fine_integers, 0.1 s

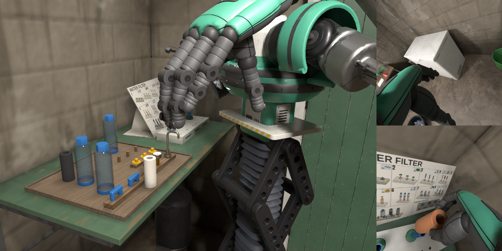R -53 -786 293, 1 1 -100, 3 -100 -1, 38, tips 14 20 124, 24 72 125, 6 73 125, -10 43 56, -22 42 51. L 418 426 462, 0 0 -100, -100 0 0, 96, tips 15 12 123, 21 -106 124, 4 -106 125, -13 -107 122, -28 -104 102. Base. Camera 587 703 542, -41 -86 -30, -90 43 1
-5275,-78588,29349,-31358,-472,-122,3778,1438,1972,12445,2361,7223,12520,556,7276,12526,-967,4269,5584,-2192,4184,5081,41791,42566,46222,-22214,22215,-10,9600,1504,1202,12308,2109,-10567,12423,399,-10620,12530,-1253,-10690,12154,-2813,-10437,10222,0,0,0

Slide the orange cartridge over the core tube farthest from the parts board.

-10167,-81521,29620,-31448,762,1,2277,1590,3366,12117,2281,6565,12405,554,6522,12321,-977,4290,5580,-2124,4106,5142,41813,42591,46196,-22212,22213,-2,9600,1504,1202,12308,2109,-10567,12423,399,-10620,12530,-1253,-10690,12154,-2813,-10437,10222,-3,-3,0
